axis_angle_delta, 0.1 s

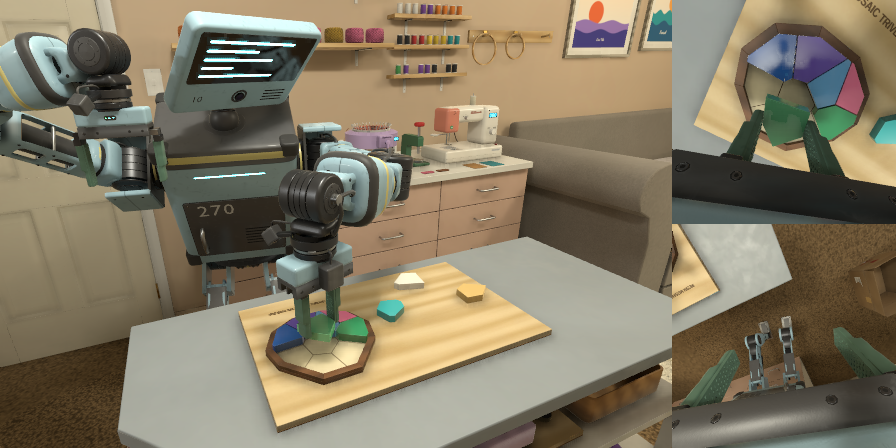R 389 -166 1141, 0 0 -100, 0 -100 0, 110. L 633 139 939, 0 1 -100, -51 86 1, 46. Camera 1156 67 1302, -92 18 -35, 21 98 -3

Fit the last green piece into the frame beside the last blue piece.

right position: 0.0 0.0 0.1; rotation: 0.48 -0.86 0.16 0.1
left position: 0.2 -3.4 -1.2; rotation: -0.03 -0.03 -1.00 7.7; gripper: 3.7
